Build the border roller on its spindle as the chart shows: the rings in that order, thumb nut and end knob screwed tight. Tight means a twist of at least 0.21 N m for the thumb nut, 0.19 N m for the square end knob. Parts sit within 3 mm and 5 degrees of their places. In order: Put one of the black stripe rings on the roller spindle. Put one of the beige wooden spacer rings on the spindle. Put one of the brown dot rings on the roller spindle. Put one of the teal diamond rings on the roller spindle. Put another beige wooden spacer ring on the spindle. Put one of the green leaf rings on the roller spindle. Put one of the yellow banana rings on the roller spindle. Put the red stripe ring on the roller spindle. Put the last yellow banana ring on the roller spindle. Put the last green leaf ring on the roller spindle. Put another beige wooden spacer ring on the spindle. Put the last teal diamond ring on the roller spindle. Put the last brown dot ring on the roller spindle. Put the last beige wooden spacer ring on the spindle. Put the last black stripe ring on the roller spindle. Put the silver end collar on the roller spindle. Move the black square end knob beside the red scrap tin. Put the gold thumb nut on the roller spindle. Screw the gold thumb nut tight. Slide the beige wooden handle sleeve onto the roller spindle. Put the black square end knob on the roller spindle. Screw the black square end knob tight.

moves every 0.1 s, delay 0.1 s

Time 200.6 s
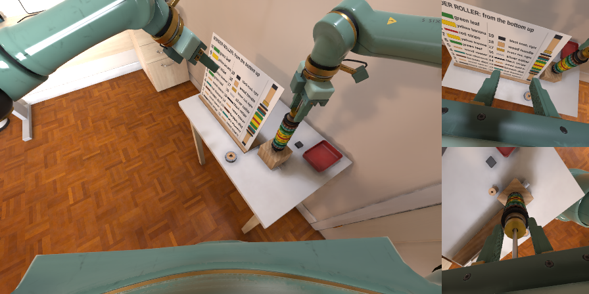C558 R552591337500600500522500403040e610529294 L492567360553576537557500418048e403541300

R500499500500445500500
R500499499500445500500
R500499499501446500500e498489500
R500500499501446500500
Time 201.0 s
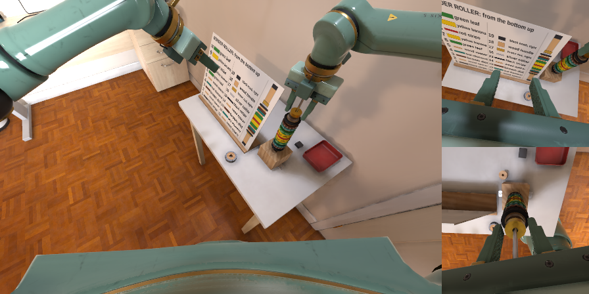C558 R552591337500600500587500450040e610525294 L492567360553576537557500418048e403541300

R500499500500445500500
R500499500500445500500
R500500499500446500500
R500500499500446500500
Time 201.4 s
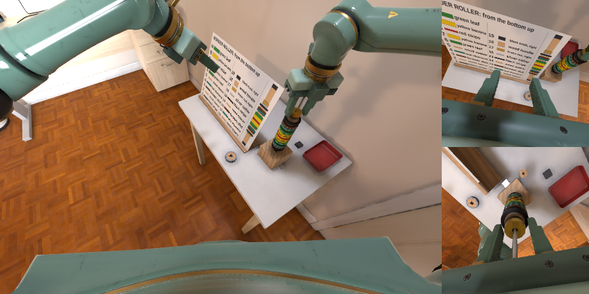C558 R552591337500600500596500529040e609523294 L492567360553576537557500418048e403541300

R500499500500445500500
R500499500500445500500
R500499499500446500500
R500499499500446500500
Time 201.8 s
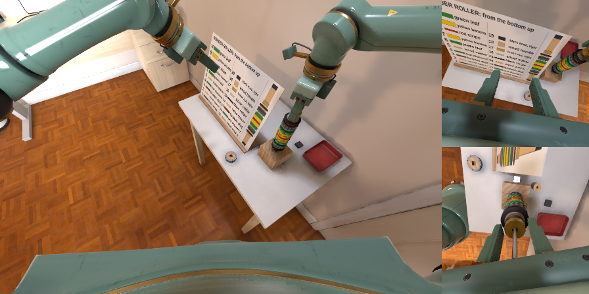C558 R552590337500600500534500594040e608520294 L492567360553576537557500418048e403541300

R500499499500445500500
R500499500500445500500e498492500
R499499500500446500500
R500500499500446500500
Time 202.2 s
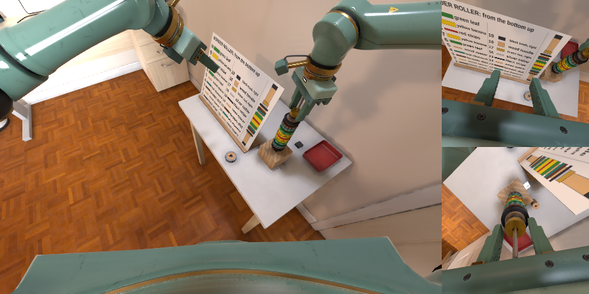C558 R552590337500600500464500593040e607517294 L492567360553576537557500418048e403541300

R500500499500445500500
R500499500500445500500
R500499500500446500500
R500499499500448500500
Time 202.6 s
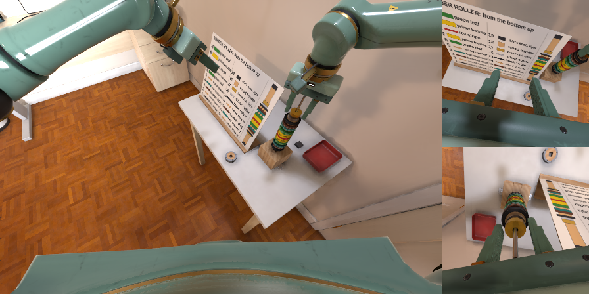C558 R552590337500600501404500528040e607516294 L492567360553576537557500418048e403541300

R500499499500459500500
R500500499500473500460
R500500500500486500500
hold
